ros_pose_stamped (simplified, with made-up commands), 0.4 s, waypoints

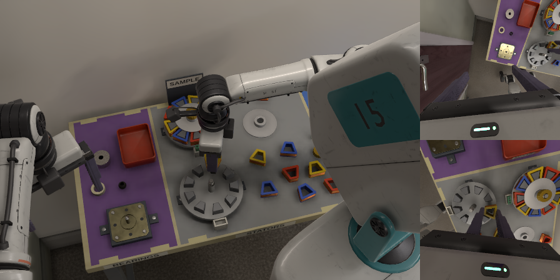R 497 -8 71, 0 1 -100, 75 -66 -1, 34. L 480 340 284, 0 0 -100, 0 -100 0, 128. Camera -10 344 1140, 44 -30 -85, -57 -82 -1
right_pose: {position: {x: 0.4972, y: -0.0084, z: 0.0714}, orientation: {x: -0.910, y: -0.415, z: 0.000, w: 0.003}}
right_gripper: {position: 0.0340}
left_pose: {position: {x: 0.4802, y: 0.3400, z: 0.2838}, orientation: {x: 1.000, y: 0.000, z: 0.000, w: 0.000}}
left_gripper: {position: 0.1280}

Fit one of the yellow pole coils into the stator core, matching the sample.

right_pose: {position: {x: 0.4955, y: -0.0100, z: 0.0584}, orientation: {x: -0.910, y: -0.415, z: 0.000, w: 0.003}}
right_gripper: {position: 0.0261}
left_pose: {position: {x: 0.4800, y: 0.3400, z: 0.2836}, orientation: {x: 1.000, y: 0.000, z: 0.000, w: 0.000}}
